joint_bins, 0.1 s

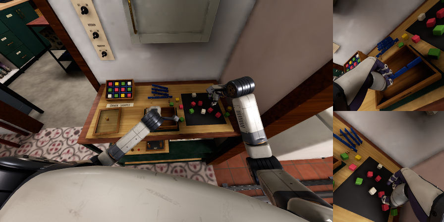R joints 32 19 -23 106 23 -90 15, 588 -155 154, 0 0 -100, 97 24 0, 21, tips 15 21 124, 16 72 125, 6 44 75, -10 40 66, -21 39 59. L joints 8 19 -36 123 -14 -93 50, 462 139 62, 8 5 -100, -97 -24 -9, 0, tips 15 -39 124, 24 -53 125, 6 -53 125, -10 -43 56, -22 -42 51. Torso joints 782. Base. Camera 121 15 643, 57 11 -81, 20 -98 0

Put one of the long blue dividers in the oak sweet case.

128 128 128 128 128 128 128 56 128 128 128 128 128 128 128 128 128 128 128 128 128 128 128 127 128 128 127 128 129 128 0 128 128 128 128 128 128 128 128 128 128 128 128 128 128 128 128 128 128 128
